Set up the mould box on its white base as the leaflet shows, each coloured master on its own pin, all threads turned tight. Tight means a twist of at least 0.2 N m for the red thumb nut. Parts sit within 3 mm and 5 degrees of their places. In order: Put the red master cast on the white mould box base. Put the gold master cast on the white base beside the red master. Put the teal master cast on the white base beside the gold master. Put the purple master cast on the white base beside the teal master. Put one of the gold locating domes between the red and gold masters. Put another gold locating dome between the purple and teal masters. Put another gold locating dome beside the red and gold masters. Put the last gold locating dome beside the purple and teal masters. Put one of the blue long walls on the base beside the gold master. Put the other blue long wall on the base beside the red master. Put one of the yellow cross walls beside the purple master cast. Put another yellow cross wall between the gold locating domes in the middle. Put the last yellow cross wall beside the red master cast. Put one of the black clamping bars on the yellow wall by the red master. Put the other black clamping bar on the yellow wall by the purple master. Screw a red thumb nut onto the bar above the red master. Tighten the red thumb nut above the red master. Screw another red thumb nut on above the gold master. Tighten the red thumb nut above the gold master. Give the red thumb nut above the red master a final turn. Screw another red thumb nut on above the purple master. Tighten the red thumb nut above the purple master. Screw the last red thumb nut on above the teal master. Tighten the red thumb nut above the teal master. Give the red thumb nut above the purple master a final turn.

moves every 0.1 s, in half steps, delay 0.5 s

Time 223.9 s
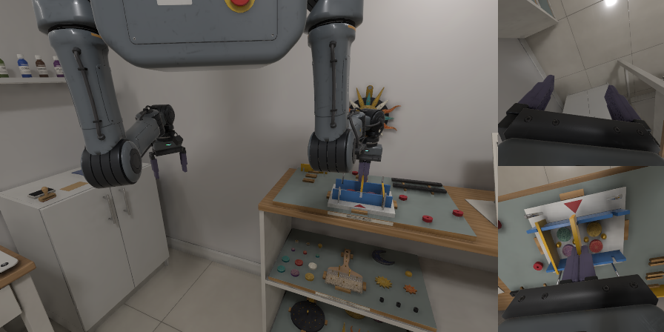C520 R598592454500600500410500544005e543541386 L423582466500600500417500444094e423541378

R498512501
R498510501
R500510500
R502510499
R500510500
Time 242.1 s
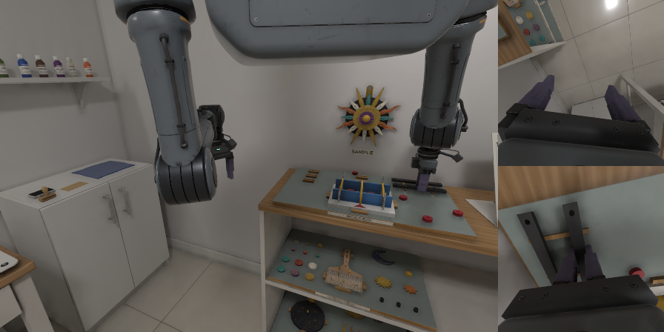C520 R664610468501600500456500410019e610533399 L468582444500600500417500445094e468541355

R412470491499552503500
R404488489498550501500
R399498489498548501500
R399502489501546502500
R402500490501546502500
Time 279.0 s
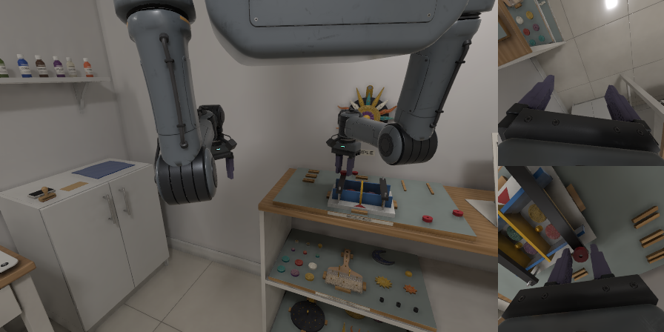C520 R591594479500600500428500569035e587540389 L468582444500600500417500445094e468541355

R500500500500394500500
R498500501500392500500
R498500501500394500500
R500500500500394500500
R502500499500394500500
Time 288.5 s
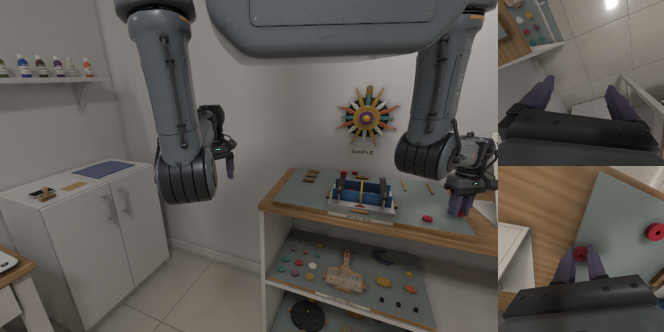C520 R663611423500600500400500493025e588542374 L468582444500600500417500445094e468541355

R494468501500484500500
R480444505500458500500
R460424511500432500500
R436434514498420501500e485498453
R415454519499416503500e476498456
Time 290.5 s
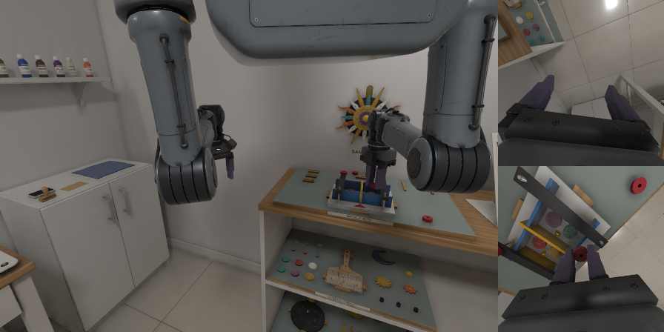C520 R594590440501600499552499415025e580540351 L468582444500600500417500445094e468541355

hold
hold
hold
hold
R500508500
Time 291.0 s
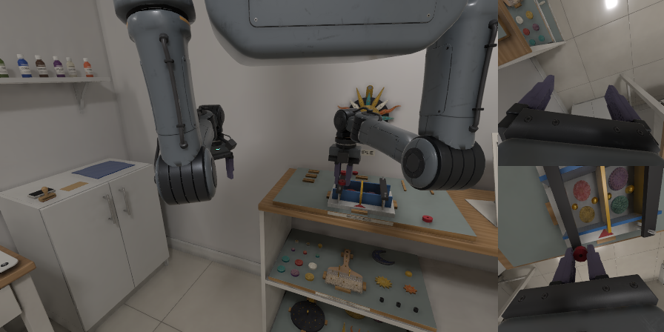C520 R575589445500600500587500451025e581540356 L468582444500600500417500445094e468541355

R502514499501500502500
R502514499
R500512500
R500512500
R500512500
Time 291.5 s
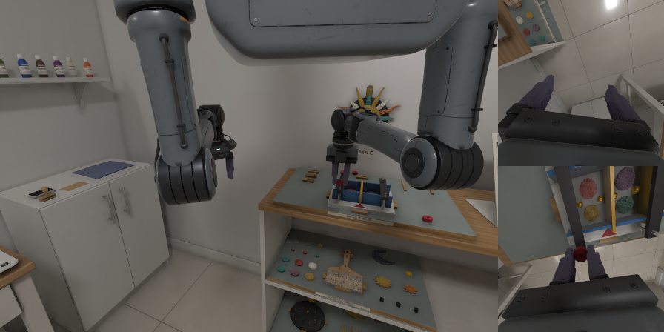C520 R574590445501600500588499453025e581541356 L468582444500600500417500445094e468541355

hold
hold
R500502500500546500500
R500502500500592500500
R500502500500606500500
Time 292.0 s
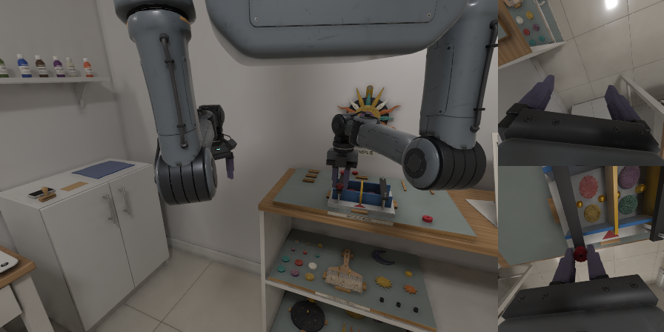C520 R574593445500600500588500453025e581540356 L468582444500600500417500445094e468541355

R500502500500608500500
R500502500500608500500e528500507
R500502500500608500500
R500502500500610500500
R500502500500610500500
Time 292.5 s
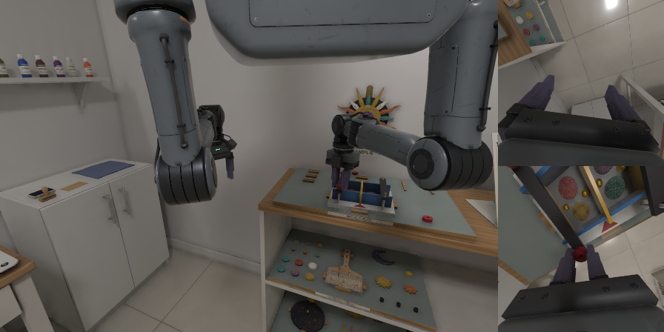C520 R574594445500600500559500419024e584540355 L468582444500600500417500445094e468541355

R500502500498610501500
R500502500498608501500
R500502500500608500500
R500502500500610500500
R500502500498610501500e524500528
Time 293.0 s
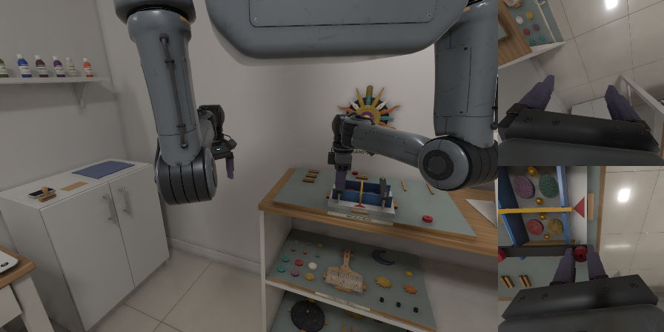C520 R574594445500600500461500408024e590541357 L468582444500600500417500445094e468541355

R500502500498608501500
R500502500498608501500
R500502500498610501500
R500502500498610501500
R500502500500608500500
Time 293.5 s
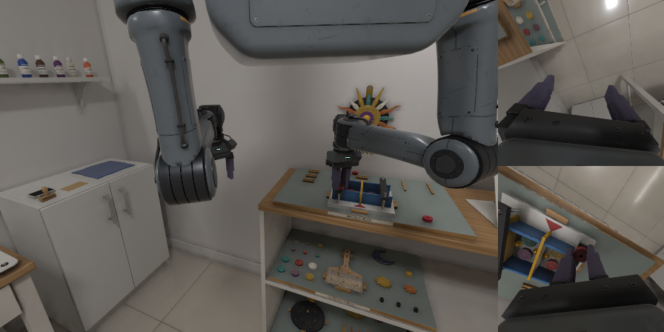C520 R574594445500600500401500487024e595541360 L468582444500600500417500445094e468541355

R500502500500608500500e511498519
R500502500500610500500e501498506
R500502500500610500500e497500499
R500502500498608501500e497500499
R500502500498608501500e499500498
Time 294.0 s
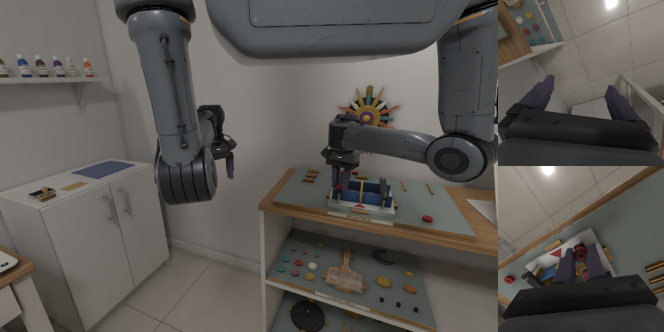C520 R574594445500600500438500579024e601540368 L468582444500600500417500445094e468541355

R500502500499610498500e498500497
R500502500499608498500e501500502
R498502501498602501511e500500504
R498500501498578501500e498500501
R500500500500548500500
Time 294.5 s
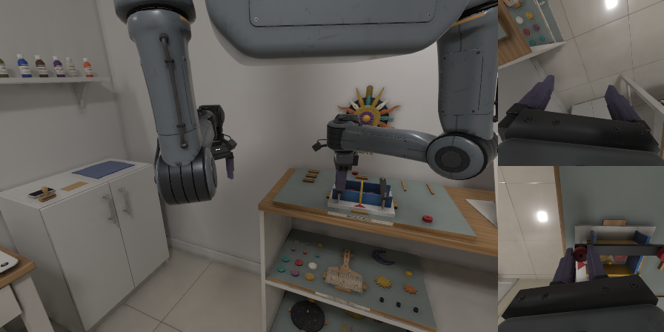C520 R574594445499600500536500593024e603540370 L468582444500600500417500445094e468541355

R500500500500524500500e496500498
hold
hold
hold
hold
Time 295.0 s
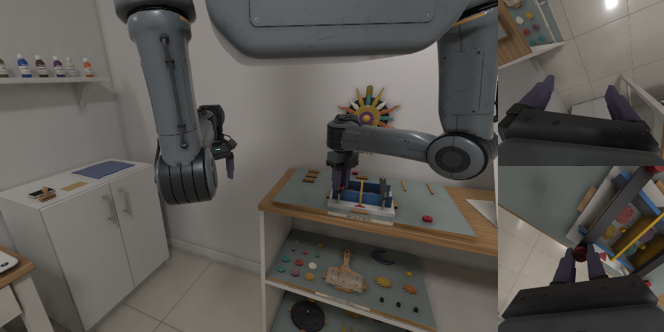C520 R574594445500600500595500532024e603540370 L468582444500600500417500445094e468541355

hold
R500500500500454500500
R500500500500408500500
R497500499500394500500
R498500501500392500500
R501500502501392502500
R503500501501394502500
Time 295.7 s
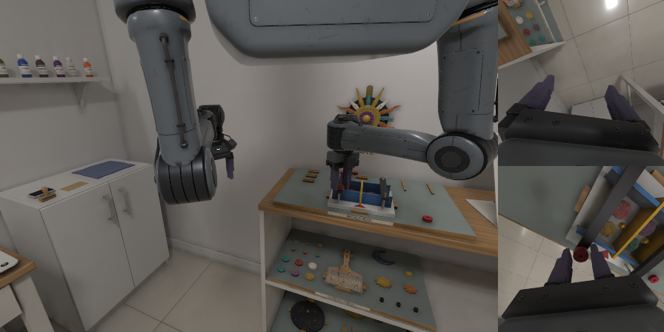C520 R574594445500600500595500530035e602540370 L468582444500600500417500445094e468541355

R499500498500394500500
R500500500500392500500
R500500500501392502500
R500500500501394502500
R500500500500394500500
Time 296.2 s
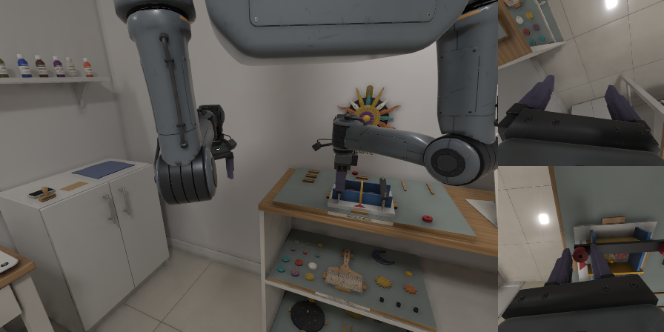C520 R574594445499600499524501597035e597540363 L468582444500600500417500445094e468541355

R500500500500394500500
R500500500501394502500
R500500500501392502500
R500500500500392500500
R500500500500394500500
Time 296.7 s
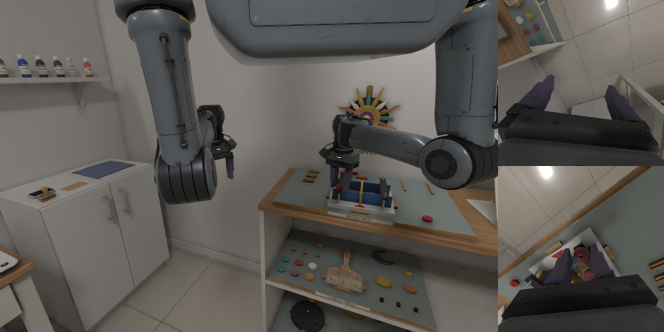C520 R574594445500600499428500570035e592540358 L468582444500600500417500445094e468541355

R500500500500394500500
R500500500500394500500
R500500500501394502500
R500500500501394502500
R500500500500394500500
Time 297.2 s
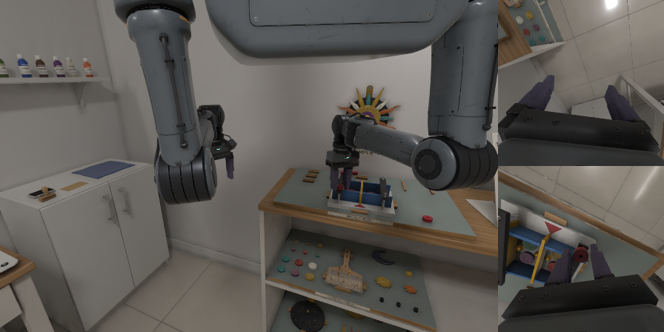C520 R574594445500600499404500473035e586540356 L468582444500600500417500445094e468541355

R501500502500392500500
R501500502500392500500
R498500501500394500500
R500500500500394500500
R500500500501398502465
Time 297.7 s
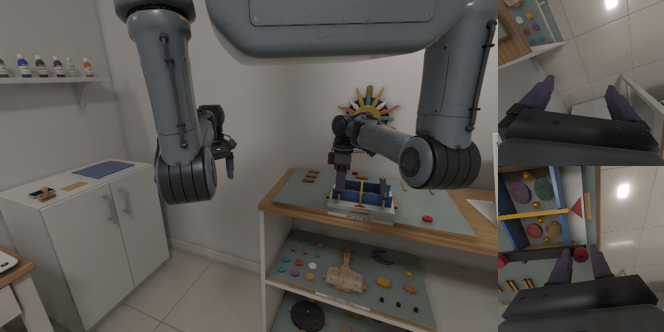C520 R574594445499600500473500404035e580540356 L468582444500600500417500445094e468541355

R500500500500424500500
R500500500500454500500
R500500500500478500500
hold
hold
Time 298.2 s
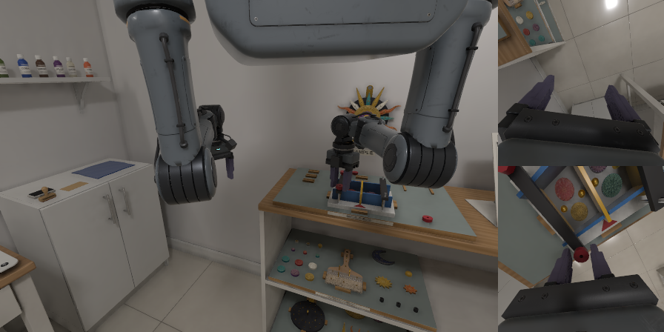C520 R574594445500600500569500428035e574540360 L468582444500600500417500445094e468541355

hold
hold
R500500500500546500500
R500500500500592500500
R500500500500606500500
R500500500500608500500
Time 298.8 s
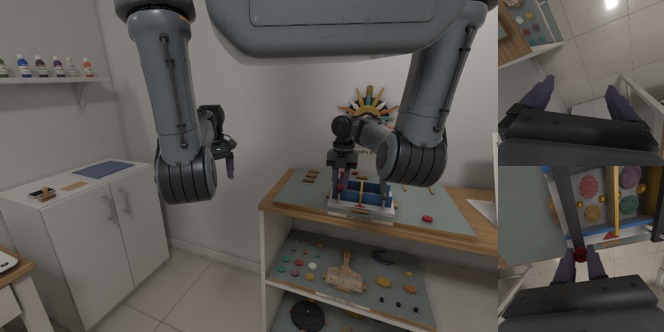C520 R574594445500600500588500453024e571540362 L468582444500600500417500445094e468541355

R500500500500608500500
R500500500500606500500
R500500500500606500500
R500500500500608500500
R500500500500608500500
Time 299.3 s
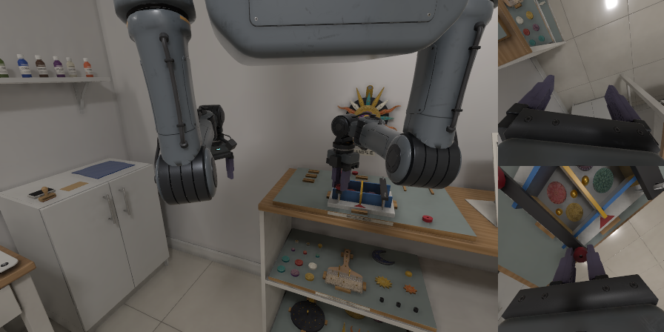C520 R574594445500600500541500409024e574540359 L468582444500600500417500445094e468541355

R500500500498606501500
R500500500498606501500
R500500500499606498500
R500500500500608500500
R500500500498608501500
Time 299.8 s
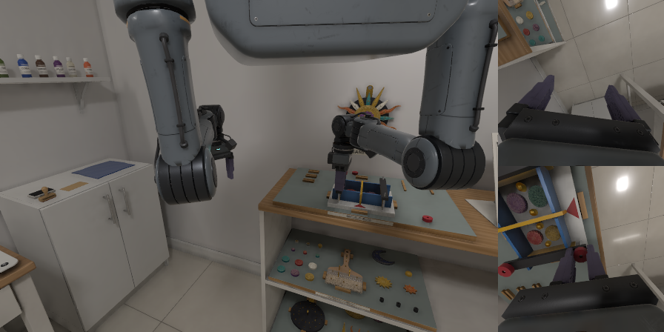C520 R574594445500600500442500419024e581540356 L468582444500600500417500445094e468541355

R500500500498606501500
R500500500500606500500
R500500500500606500500
R500500500500606500500
R500500500499608498500
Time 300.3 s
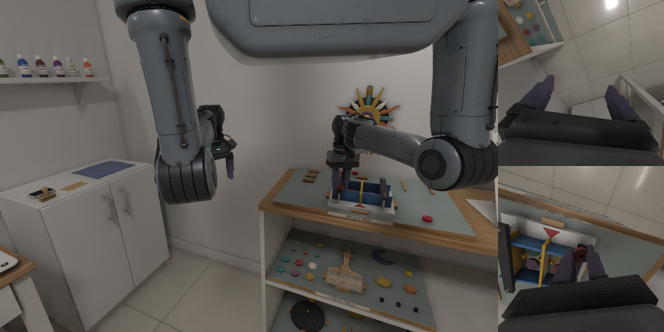C520 R574594445500600500400500509024e587540356 L468582444500600500417500445094e468541355

R500500500498608501500
R500500500498606501500
R500500500499606498500
R500500500499608498500
R500500500498608501500
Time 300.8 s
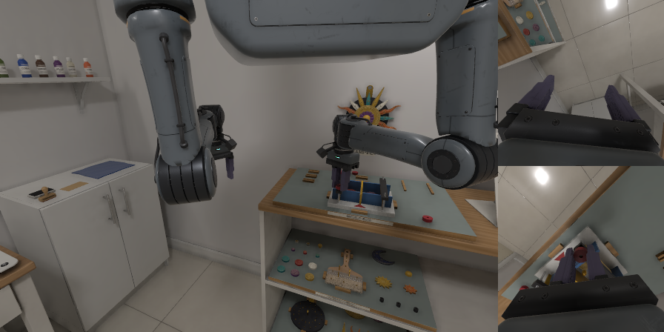C520 R574594445500600500456500590024e593540358 L468582444500600500417500445094e468541355

R500500500498606501500
R500500500498600501511
R500500500498576501500
R500500500498548501500
R500500500498522501500
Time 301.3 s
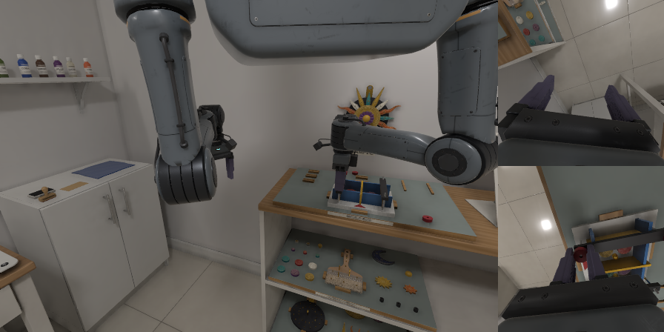C520 R574594445500600500556500583024e598540364 L468582444500600500417500445094e468541355

hold
R500500500500500500500
hold
hold
hold
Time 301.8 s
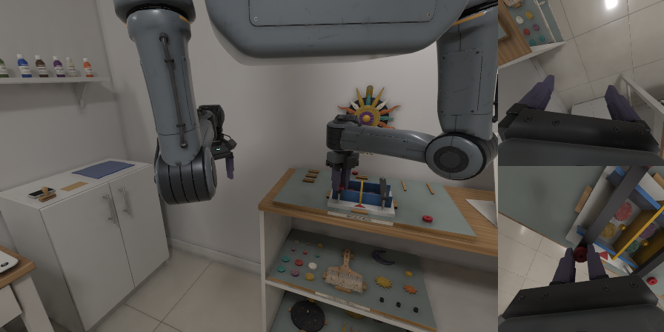C520 R574594445500600500596500526032e602540370 L468582444500600500417500445094e468541355

R500500500500454500500
R499500498500408500500
R499500498500394500500
R500500500500392500500
R500500500500392500500
R500500500501394502500
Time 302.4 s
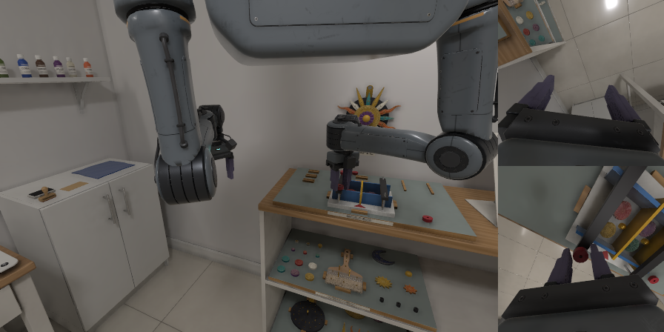C520 R574594445500600500597500526035e602540370 L468582444500600500417500445094e468541355

R500500500501394502500
R500500500500392500500
R500500500500392500500
R501500502501394502500
R500500500501394502500
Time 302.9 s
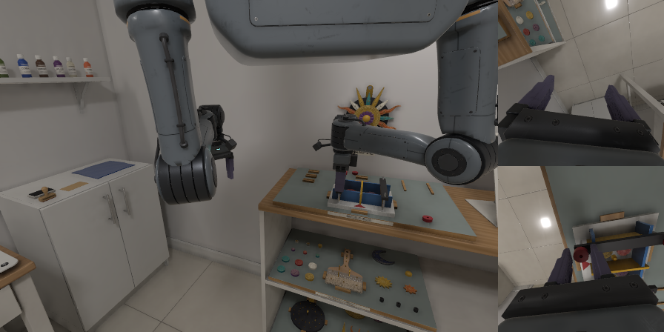C520 R574594445500600499533501594035e598540364 L468582444500600500417500445094e468541355

R500500500500394500500
R500500500500394500500
R500500500501392502500
R500500500501394502500
R500500500500394500500
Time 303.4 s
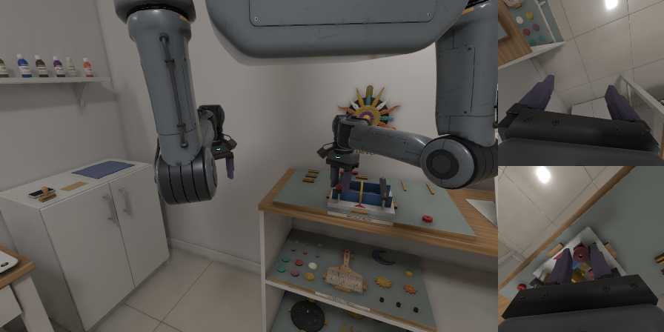C520 R574594445500600500436500577035e592540358 L468582444500600500417500445094e468541355

R500500500500394500500
R500500500500394500500
R500500500500392500500
R500500500501392502500
R500500500501394502500
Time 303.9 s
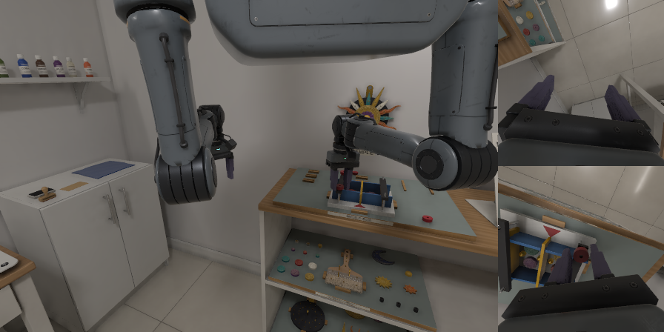C520 R574594445499600500401499484035e586540356 L468582444500600500417500445094e468541355

R500500500500394500500
R501498502500392500500
R498498501500394500500
R500500500500394500500
R500500500500398500465
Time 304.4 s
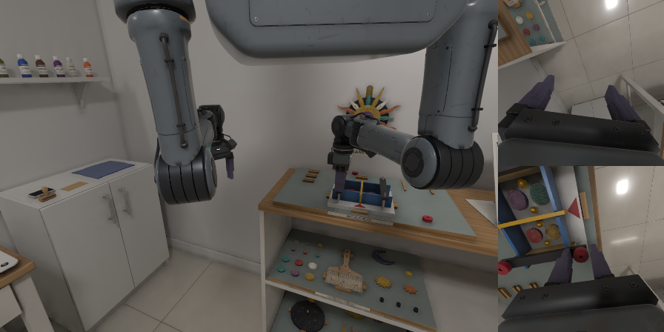C520 R574594445499600500464499407035e580540356 L468582444500600500417500445094e468541355

R500500500500424500500
R500500500500454500500
R500500500500478500500
hold
hold
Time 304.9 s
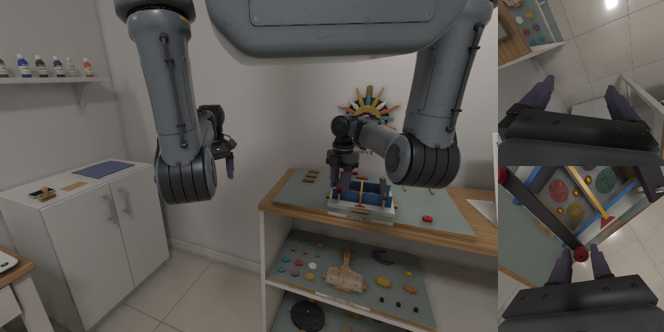C520 R574594445500600500562500421035e574540360 L468582444500600500417500445094e468541355

hold
hold
R500500500500546500500
R500500500500592500500
R500500500500606500500
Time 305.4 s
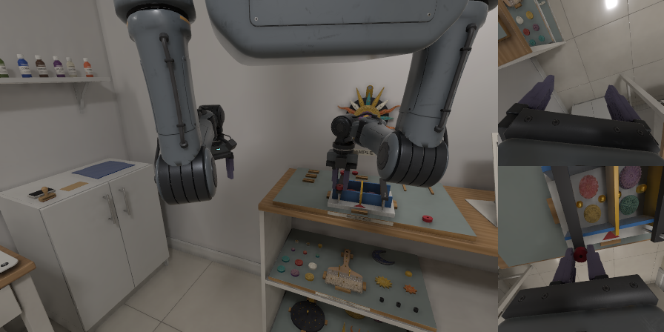C520 R574594445500600500588500453024e571540362 L468582444500600500417500445094e468541355

R500500500500608500500
R500500500500608500500
R500500500500606500500
R500500500500606500500
R500500500500608500500
R500500500500608500500
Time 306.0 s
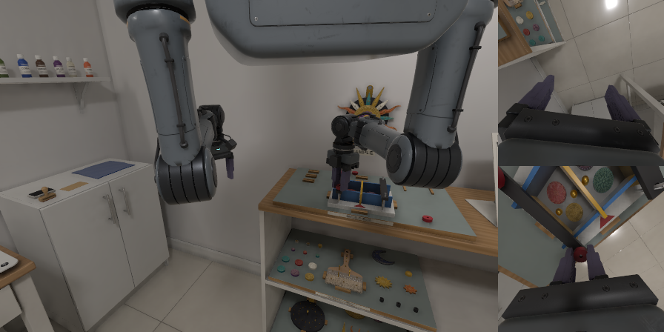C520 R574594445500600500541500409024e575540359 L468582444500600500417500445094e468541355

R500500500500606500500
R500500500500606500500
R500500500498606501500
R500500500498608501500
R500500500498608501500
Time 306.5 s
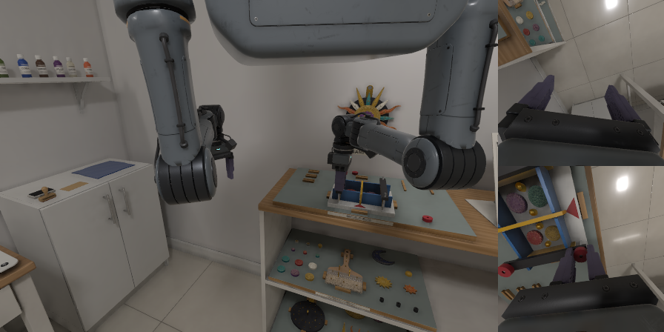C520 R574594445500600500442500419024e581540356 L468582444500600500417500445094e468541355

R500500500498606501500
R500500500500606500500
R500500500499608498500
R500500500498608501500
R500500500498606501500
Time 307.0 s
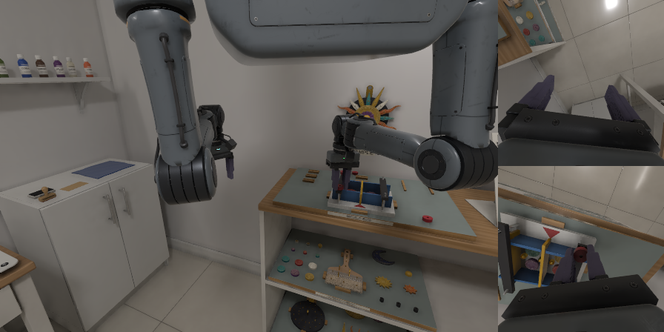C520 R574594445500600500400500509024e587540356 L468582444500600500417500445094e468541355

R500500500499606498500
R500500500497606499500
R500500500498608501500
R500500500500608500500
R500500500497606499500
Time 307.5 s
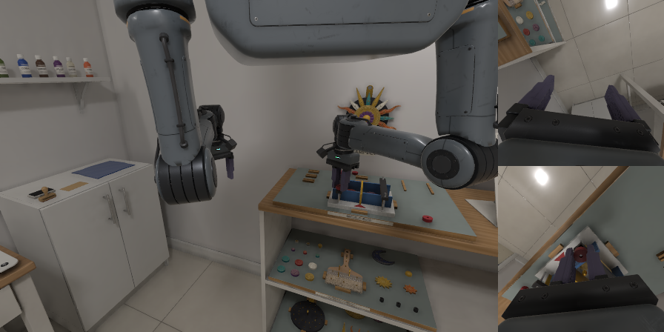C520 R574594445499600500457500590024e593540358 L468582444500600500417500445094e468541355

R500500500497606499500
R500500500498602501511
R500500500500576500500
R500500500499546498500
R500500500498524501500
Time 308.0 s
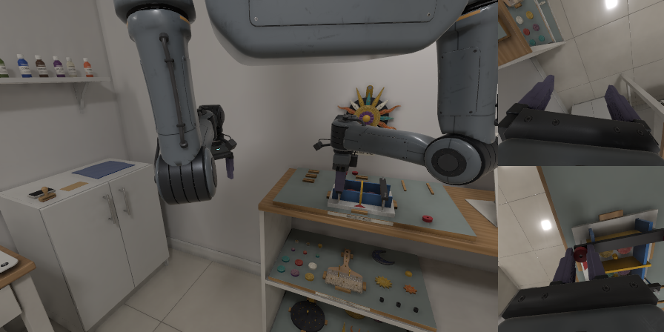C520 R574594445500600500564500577024e599540366 L468582444500600500417500445094e468541355

hold
R499500498500500500500
R500500500
hold
hold
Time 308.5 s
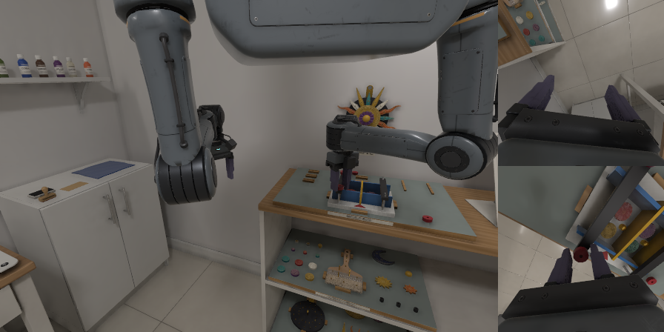C520 R574594445500600500596500527035e603540370 L468582444500600500417500445094e468541355

hold
R500500500500454500500
R500500500500408500500
R499500498500394500500
R500500500500392500500
R500500500501392502500
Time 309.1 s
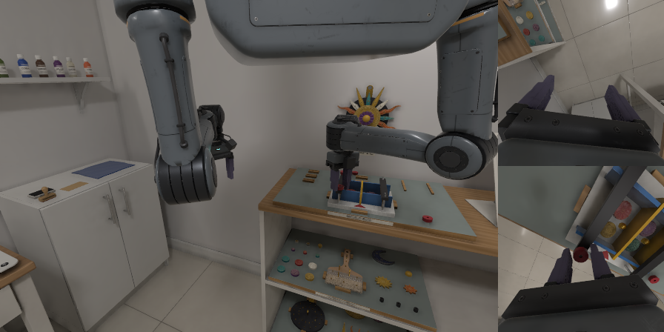C520 R574594445500600500597500525035e602540370 L468582444500600500417500445094e468541355

R500500500501394502500
R499502498500394500500
R500500500500392500500
R500500500501392502500
R500500500501394502500
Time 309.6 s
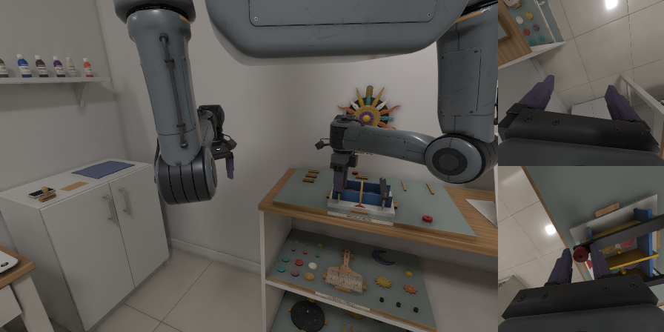C520 R574594445500600499552501585035e599540365 L468582444500600500417500445094e468541355

R500500500500394500500
R500500500500394500500
R500500500501394502500
R500500500501392502500
R500500500500392500500
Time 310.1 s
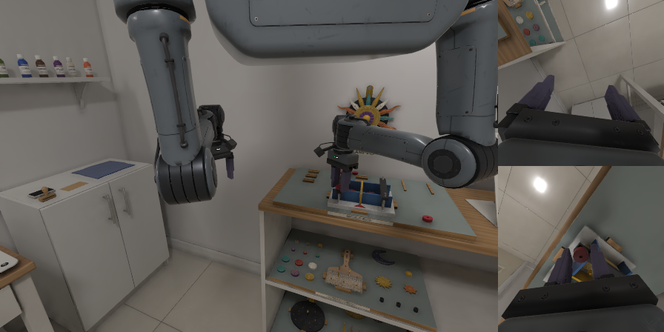C520 R574594445499600500444500583035e592540358 L468582444500600500417500445094e468541355

R500500500500394500500
R500500500500394500500
R500500500500394500500
R500500500501394502500
R500500500501392502500
